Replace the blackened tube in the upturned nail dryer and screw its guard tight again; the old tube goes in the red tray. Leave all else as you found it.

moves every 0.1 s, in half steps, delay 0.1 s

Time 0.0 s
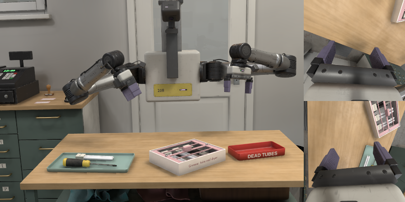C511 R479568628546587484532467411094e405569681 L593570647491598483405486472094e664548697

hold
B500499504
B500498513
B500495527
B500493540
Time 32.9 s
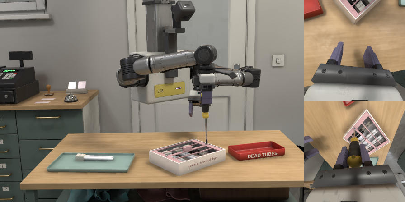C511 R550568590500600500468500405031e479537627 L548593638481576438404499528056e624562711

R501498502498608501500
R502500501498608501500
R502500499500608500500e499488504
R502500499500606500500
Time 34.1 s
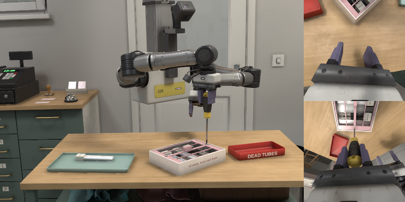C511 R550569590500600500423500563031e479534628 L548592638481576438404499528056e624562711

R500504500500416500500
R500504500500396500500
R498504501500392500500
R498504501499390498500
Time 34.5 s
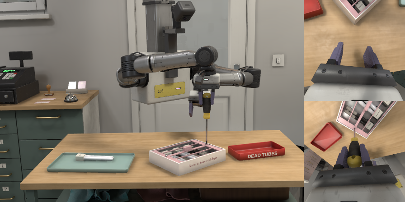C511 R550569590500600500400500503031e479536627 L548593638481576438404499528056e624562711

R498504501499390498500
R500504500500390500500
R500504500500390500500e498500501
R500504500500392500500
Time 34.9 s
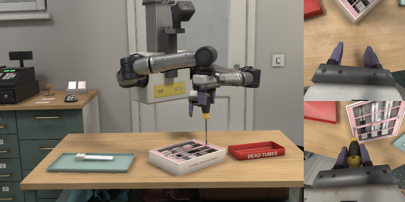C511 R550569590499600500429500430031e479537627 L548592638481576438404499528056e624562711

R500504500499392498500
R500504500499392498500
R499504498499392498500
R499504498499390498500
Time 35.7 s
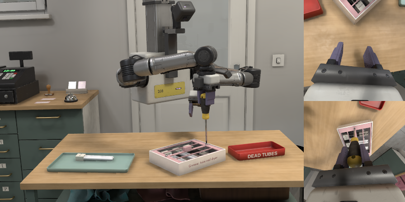C511 R550569590499600500573500432031e479539627 L548592638481576438404499528056e624562711

R502504499499392498500
R502504499499392498500
R502504499500392500500
R504504499500392500500
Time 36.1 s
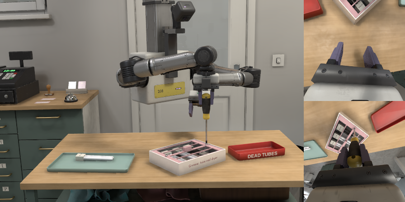C511 R550569590500600500600500505031e479540627 L548592638481576438404499528056e624562711

R502504499500390500500e500500500
R502504501500390500500
R502506501499398498500
R502506501500436500500
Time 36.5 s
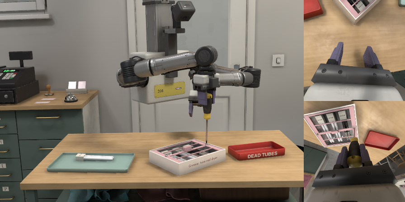C511 R550569590500600500567500574031e479540627 L548592638481576438404499528056e624562711

R500506500500476500500
hold
R500506500
R500504500
R500498500
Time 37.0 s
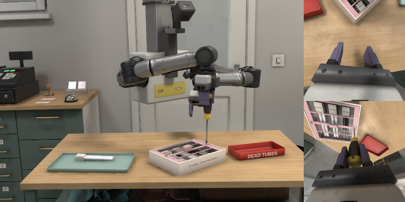C511 R550569589500600500559500581031e480540627 L548592638481576438404499528056e624562711

R500492500500506500500
R500490500500544500500
R500494500500584500500
R498498501500602500500
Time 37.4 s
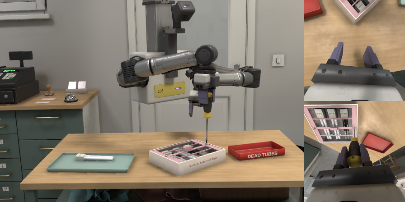C511 R550568589500600500582500558031e480540627 L548592638481576438404499528056e624562711

R498500501499606498500
R498500501499606498500
R500500500500606500500e499488502
R500498500500608500500
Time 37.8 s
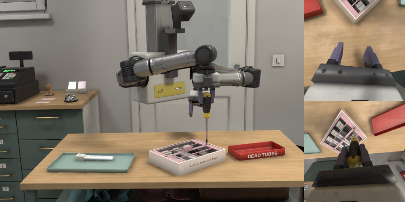C511 R550568590500600500598500481031e479538627 L548593638481576438404499528056e624562711

R500498500500608500500
R499500502500606500500
R499500502500606500500
R500500500500608500500
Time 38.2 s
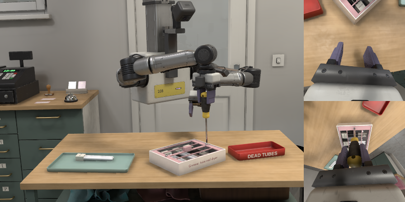C511 R550568590500600500545500411031e479537627 L548592638481576438404499528056e624562711

R500500500500606500500
R502498501500606500500
R501498502500608500500
R501500502500606500500
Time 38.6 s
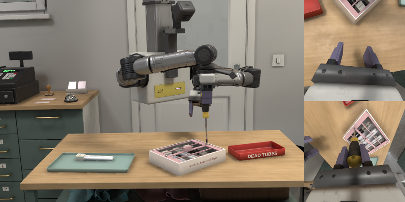C511 R550568590500600500468500405031e479537627 L548592638481576438404499528056e624562711

R500500500500606500500
R502500499500608500500
R502500499500606500500
R502500499500606500500e502490501
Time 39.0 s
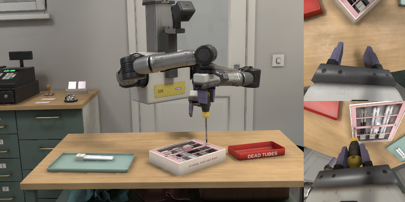C511 R550568590500600500409500457031e479536627 L548592638481576438404499528056e624562711

R502498499500608500500
R502498499500608500500
R500500500500606500500
R500500500500606500500
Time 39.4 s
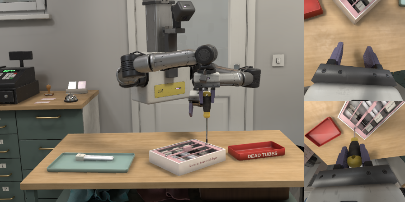C511 R550568590500600500404500527031e479535628 L548593638481576438404499528056e624562711

R499500498500600500500
R501506498500562500500
R502512499500514500500
R501510502501458502500
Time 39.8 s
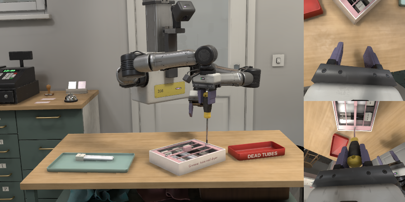C511 R550569590500600500426500567031e479535628 L548592638481576438404499528056e624562711

R500506500500416500500
R498506501499396498500
R498506501499392498500e494500500
R498506501499390498500
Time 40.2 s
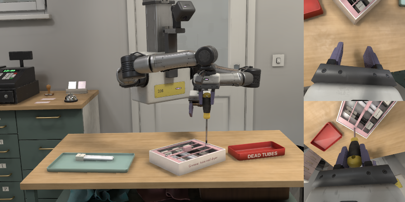C511 R550569590500600500400500493031e479535628 L548593638481576438404499528056e624562711

R500506500500392500500
R500506500500392500500
R500506500499390498500
R498506501499390498500
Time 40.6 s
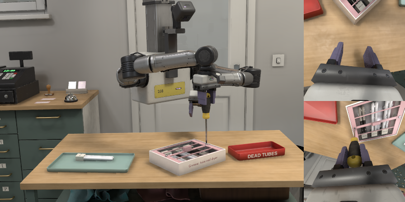C511 R550569590499600500436500423031e479536627 L548592638481576438404499528056e624562711

R498506501499392498500
R499506498499392498500
R499506498499390498500
R500506500499390498500
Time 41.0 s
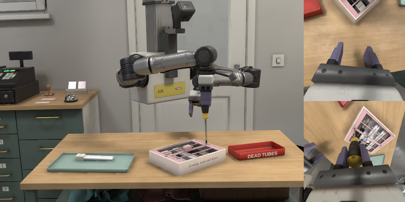C511 R550569590500600500501500400031e479538627 L548592638481576438404499528056e624562711

R502506499499392498500
R502506499500392500500
R502506499499390498500
R501506498501390498500
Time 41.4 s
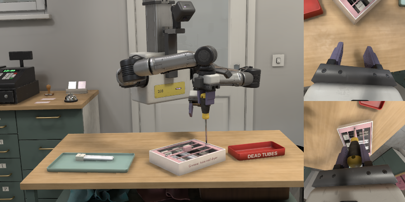C511 R550569590499600500579500439031e479539627 L548592638481576438404499528056e624562711

R501506498501390498500
R502506499499390498500e499502498
R502506501499392498500
R502506501500392500500
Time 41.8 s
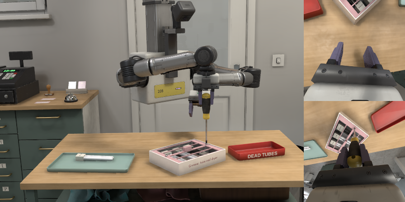C511 R550569589500600500600500505031e479539627 L548592638481576438404499528056e624562711

R502506501500390500500
R502506501500390500500
R502506499502398499500
R502506499502436499500
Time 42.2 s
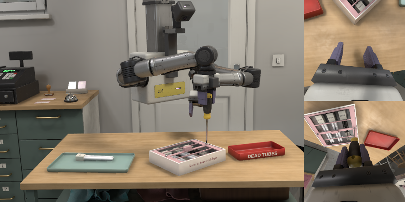C511 R550569589500600500563500578031e480540627 L548592638481576438404499528056e624562711

R501506502500476500500
hold
hold
R500498500
R500492500501506498500
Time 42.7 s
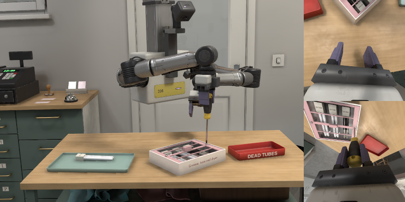C511 R550569589499600500559501581031e480540627 L548592638481576438404499528056e624562711

R500490500499544498500
R498496499500584500500
R498500499500602500500
R498500501500606500500e496490501
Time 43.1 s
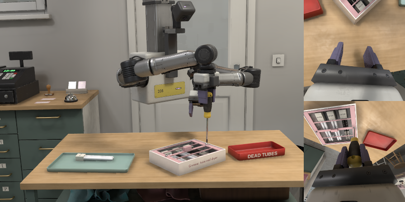C511 R550568589500600500591500540031e479540627 L548592638481576438404499528056e624562711

R499498502500606500500
R500498500500606500500
R500500500500608500500
R501500502500608500500
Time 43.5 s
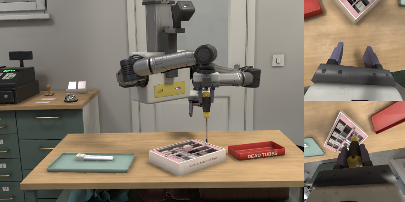C511 R550568589500600500596500471031e479538627 L548592638481576438404499528056e624562711

R499500502500606500500
R498500501500606500500
R500498500499606498500
R501498502499606498500
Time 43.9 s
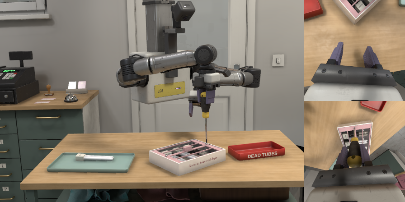C511 R550568590500600500546500411031e479538627 L548592638481576438404499528056e624562711

R501500502500606500500e499490502
R501500502500608500500
R502498501500608500500
R502500499500608500500
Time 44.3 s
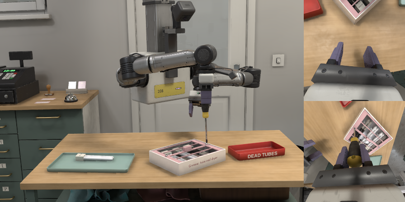C511 R550568590500600500468500405031e478536627 L548592638481576438404499528056e624562711

R502500499500608500500
R502500499500606500500
R502500499500606500500
R502500499500608500500
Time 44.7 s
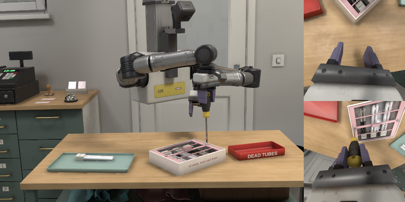C511 R550568590500600500406500467031e479536627 L548592638481576438404499528056e624562711

R500498500500608500500
R500498500500606500500e501490502
R501498498500606500500
R501500498500600500500
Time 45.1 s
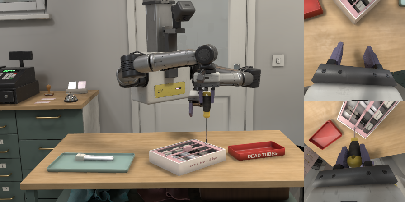C511 R550568590500600500407500536031e479534628 L548592638481576438404499528056e624562711

R500508500500562500500
R500514500500514500500
R498510501500458500500
R500506500500414500500
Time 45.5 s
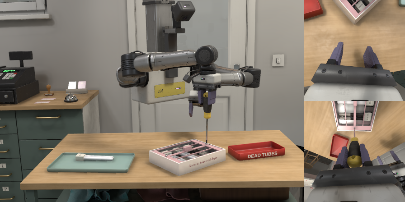C511 R551569590500600500423500564031e479535628 L548592638481576438404499528056e624562711

R500506500500396500500
R498506501500392500500
R498506501499390498500
R498506501499390498500e494500500
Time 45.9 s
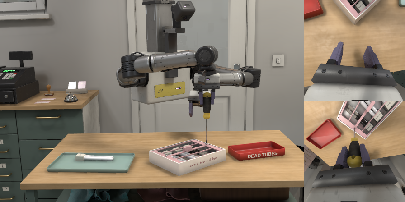C511 R550569590500600500402500483031e479536627 L548592638481576438404499528056e624562711

R500506500499392498500
R500506500499392498500
R500506500499392498500
R500506500499390498500
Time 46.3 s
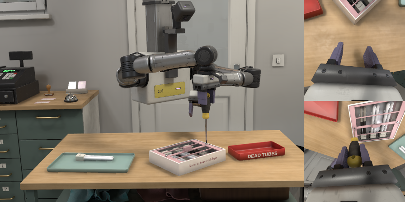C511 R550569590500600501436500423031e479536627 L548592638481576438404499528056e624562711

R500506500499390498500
R500506500499390498500
R499506498499390498500
R499506498499392498500
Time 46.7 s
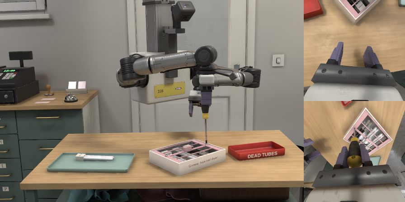C511 R550569590499600500511500401031e479538627 L548592638481576438404499528056e624562711

R501506498499392498500
R502506499499390498500
R502506499499390498500
R502506499500390500500
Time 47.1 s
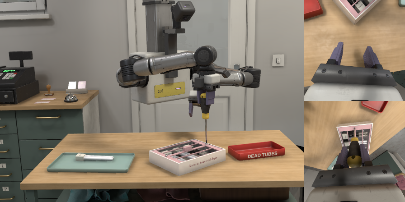C511 R550569590500600500579500439031e479539627 L548592638481576438404499528056e624562711

R504506499500392500500
R502506499500392500500
R502506499501390498500e498498501
R502506499501390498500
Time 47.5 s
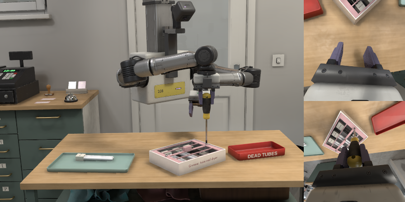C511 R550569589499600500599501515031e479539627 L548592638481576438404499528056e624562711

R502506501500390500500
R503506503500398500500
R502506501500436500500
hold
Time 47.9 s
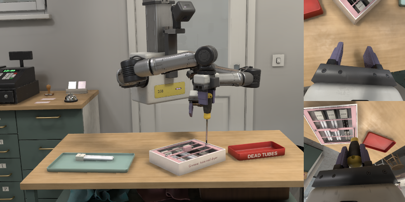C511 R550569589500600500561500580031e480540627 L548592638482576438404499528056e624562711

hold
hold
R500498500
R500492500499504498500
R500490500499542498500
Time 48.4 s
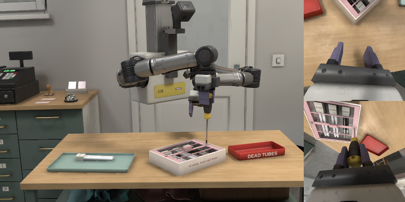C511 R550568589500600500561500579031e480539627 L548593638481576438404499528056e624562711

R498494501500584500500
R498498501500604500500
R498500501500606500500
R498500501500606500500
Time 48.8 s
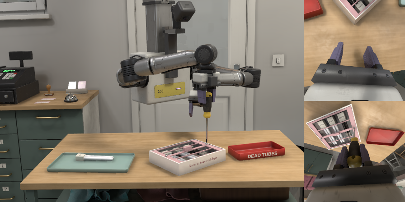C511 R550568589500600500598500521031e479539627 L548592638481576438404499528056e624562711

R500500500500606500500
R500500500500608500500
R501500502500608500500
R499500502500606500500
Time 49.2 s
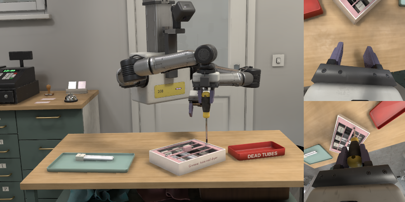C511 R550568590500600500588500453031e479538627 L548592638481576438404499528056e624562711

R499498502500606500500e496490501
R501498502499606498500
R501500502499606498500
R500500500500608500500
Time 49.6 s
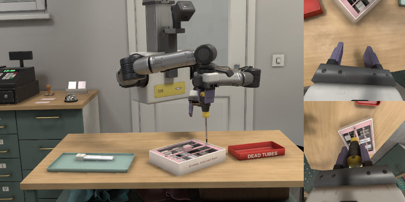C511 R550568590500600500528500404031e478537627 L548592638481576438404499528056e624562711

R502498499500608500500
R502498501500606500500
R502500501500608500500
R502500499500608500500
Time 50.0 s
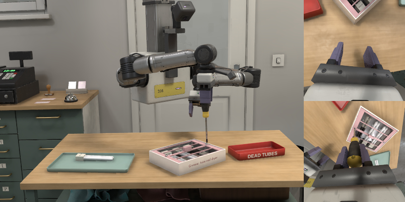C511 R550568590500600500449500414031e479536627 L548592638481576438404499528056e624562711

R502500499500606500500e501488504
R502500499500606500500
R500500500500606500500
R500498500500608500500
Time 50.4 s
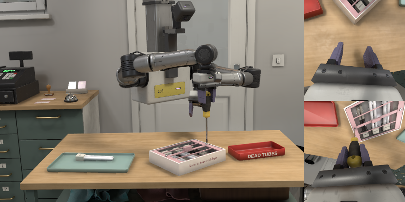C511 R550568590500600500401500486031e479535628 L548592638481576438404499528056e624562711

R501498498500608500500
R501500498500606500500
R502502499500598500500
R500508500500562500500
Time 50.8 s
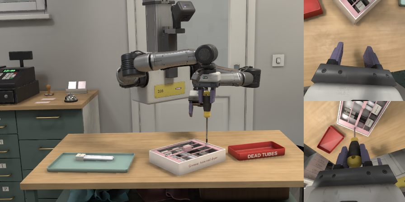C511 R551568590500600500415500553031e479534628 L548592638481576438404499528056e624562711

R500512500500516500500
R498510501500460500500
R500506500500414500500
R498504501500394500500
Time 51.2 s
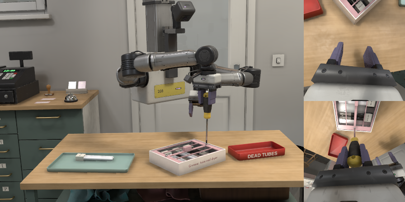C511 R551569590500600500414500551031e479535628 L548592638481576438404499528056e624562711

R498504501499392498500
R498504501499392498500
R500504500500390500500e498500501
R500504500500390500500
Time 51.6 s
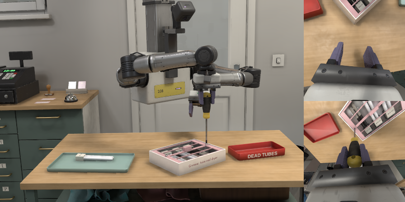C511 R550569590500600500407500463031e479536627 L548592638481576438404499528056e624562711

R498506501499392498500
R498504501499392498500
R500504500499392498500
R499506498499390498500
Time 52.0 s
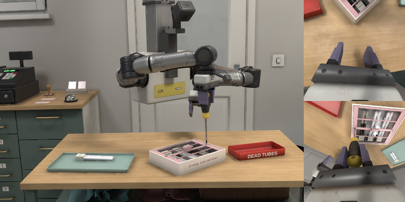C511 R550569590500600500462500408031e478537627 L548593638481576438404499528056e624562711

R499506498499390498500
R499504498499390498500
R502504499499392498500
R501506498499392498500
